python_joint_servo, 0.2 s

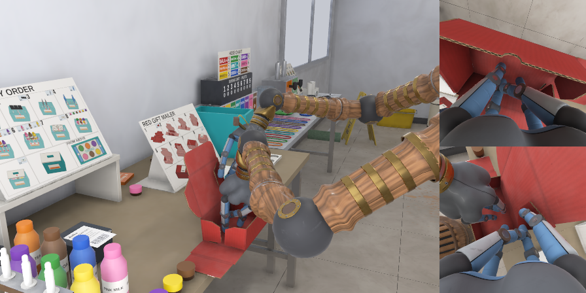R joints 46 62 -83 101 74 -64 112, 750 -53 913, 26 56 -79, 51 -77 -38, 0, tips 0 27 159, 30 4 189, -1 36 191, -32 4 190. L joints 34 55 -86 99 47 -85 31, 706 29 790, 24 -13 -96, -83 49 -27, 0, tips 0 -28 159, 30 -6 190, -1 -37 190, -27 -3 189. Torso joints 302. Base. Camera 265 1083 1377, 40 -87 -29, -91 -42 0
right.servo_j([0.808, 1.090, -1.451, 1.761, 1.289, -1.123, 1.947])
right.gripper.move(0.000)
right.move_thumb(0.000, 0.027, 0.159)
right.move_index(0.030, 0.004, 0.189)
right.move_middle(-0.001, 0.036, 0.191)
right.move_ring(-0.032, 0.004, 0.190)
left.servo_j([0.588, 0.957, -1.497, 1.729, 0.819, -1.491, 0.535])
left.gripper.move(0.000)
left.move_thumb(0.000, -0.028, 0.159)
left.move_index(0.030, -0.006, 0.190)
left.move_middle(-0.001, -0.037, 0.190)
left.move_ring(-0.027, -0.003, 0.189)
torso.move(0.302)
base.move(0.000, 0.000, 0.000)

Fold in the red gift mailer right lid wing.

right.servo_j([0.893, 1.092, -1.493, 1.861, 1.283, -1.126, 1.909])
right.move_thumb(0.000, 0.029, 0.157)
right.move_index(0.038, 0.006, 0.190)
right.move_middle(-0.001, 0.034, 0.190)
left.servo_j([0.583, 0.950, -1.501, 1.707, 0.824, -1.480, 0.525])
left.move_thumb(0.000, -0.025, 0.162)
left.move_index(0.043, 0.000, 0.191)
left.move_middle(-0.001, -0.034, 0.190)
left.move_ring(-0.037, -0.001, 0.191)
torso.move(0.300)
